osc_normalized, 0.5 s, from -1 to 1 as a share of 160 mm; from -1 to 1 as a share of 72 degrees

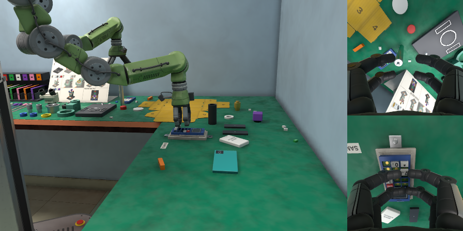R 595 -178 39, 7 -3 -100, 49 87 0, 9, tips 18 -13 131, 18 12 131, -18 6 130, -18 -6 130. L 449 432 200, 0 0 -100, -94 -35 0, 34, tips 18 25 130, 18 -25 131, -18 -25 130, -18 25 131. Base. Camera 191 -1222 398, 32 91 -27, 94 -34 -3

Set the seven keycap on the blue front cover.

[0.003, 0.001, -0.053, 0.003, 0.003, 0.000, 1.00, 0.000, 0.000, 0.000, 0.000, 0.000, 0.000, 0.000, 0.000, 0.000, 0.000, 0.000, 0.000, 0.000, 0.000, 0.000, 0.000, 0.000, 0.000, 0.46, 0.000, 0.000, 0.000, 0.000, 0.000, 0.000, 0.000, 0.000, 0.000, 0.000, 0.000, 0.000, 0.000, 0.000, 0.000]
